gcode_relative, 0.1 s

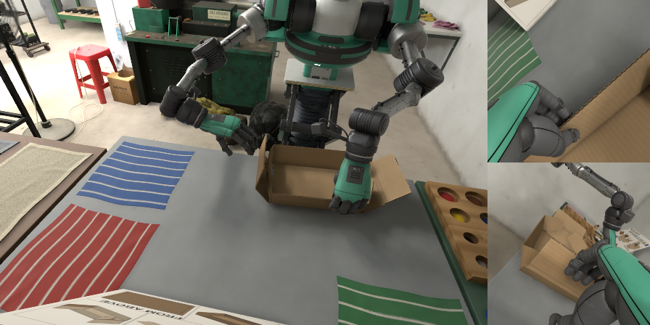R 558 -227 892, -2 42 -91, -4 91 42, 55, tips 15 12 124, 21 82 126, 4 82 126, -12 82 122, -28 84 109. L 657 42 845, -27 1 -96, -96 5 27, 0, tips 16 -42 124, 20 -54 125, 3 -52 125, -12 -52 120, -29 -50 109. Base. Camera 1157 -123 1357, -75 -12 -65, -19 98 5

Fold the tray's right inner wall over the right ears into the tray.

T1 G91 G1 X3.5 Y-0.4 Z0.1 A0.1 B-0.2 C-0.4 S54.7
T2 G91 G1 X5.3 Y-0.8 Z-0.2 A0.1 B-0.3 C-0.9 S0.2
